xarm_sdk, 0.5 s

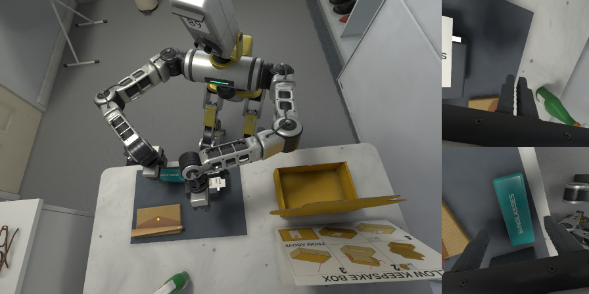R 473 -149 99, 0 0 -100, -98 -22 0, 83. L 570 78 165, 36 20 -91, 86 32 40, 6. Base. Camera 644 212 910, -36 -18 -91, -26 96 -8
right.set_servo_cartesian([473.3, -149.0, 98.8, -179.9, 0.0, -77.3])
right.set_gripper_position(639)
left.set_servo_cartesian([570.4, 78.5, 164.7, 156.1, -3.2, 111.9])
left.set_gripper_position(46)
base.move(0.0, 0.0, 0.0)

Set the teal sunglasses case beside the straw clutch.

right.set_servo_cartesian([471.3, -146.7, 47.0, -180.1, 0.1, -77.3])
left.set_servo_cartesian([570.4, 78.5, 164.6, 156.1, -3.2, 111.9])
left.set_gripper_position(62)
